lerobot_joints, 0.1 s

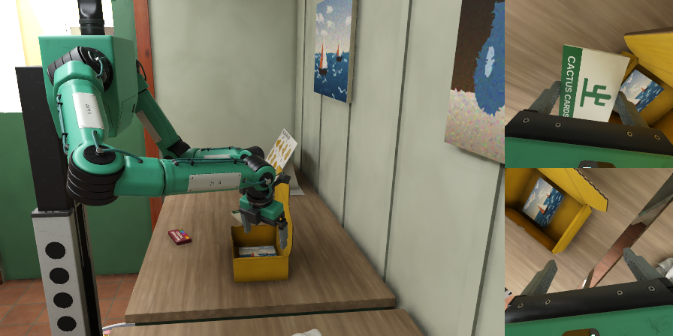R joints 31 59 -46 97 74 -69 -21, 554 -372 197, 13 29 -95, 73 -67 -10, 110. L joints 27 0 -41 79 18 -100 63, 552 1 117, 0 1 -100, 37 -93 -1, 88. Torso joints 869. Base. Camera 433 -1350 668, 9 96 -27, 100 -9 -1
{"right_j1.pos": 30.8, "right_j2.pos": 59.4, "right_j3.pos": -46.0, "right_j4.pos": 97.2, "right_j5.pos": 74.3, "right_j6.pos": -68.7, "right_j7.pos": -21.3, "right_grip.pos": 100, "left_j1.pos": 27.3, "left_j2.pos": 0.1, "left_j3.pos": -41.1, "left_j4.pos": 79.4, "left_j5.pos": 17.5, "left_j6.pos": -100.2, "left_j7.pos": 62.5, "left_grip.pos": 80, "t1.pos": 869.2, "forward.pos": 0.0, "left.pos": 0.0, "turn_left.pos": 0.0}

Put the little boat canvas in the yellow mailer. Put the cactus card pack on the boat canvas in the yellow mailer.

{"right_j1.pos": 33.1, "right_j2.pos": 58.5, "right_j3.pos": -45.4, "right_j4.pos": 93.5, "right_j5.pos": 79.3, "right_j6.pos": -70.1, "right_j7.pos": -34.2, "right_grip.pos": 100, "left_j1.pos": 30.2, "left_j2.pos": -4.0, "left_j3.pos": -44.9, "left_j4.pos": 73.8, "left_j5.pos": 18.1, "left_j6.pos": -97.8, "left_j7.pos": 59.7, "left_grip.pos": 76, "t1.pos": 869.9, "forward.pos": 0.0, "left.pos": 0.0, "turn_left.pos": 0.0}
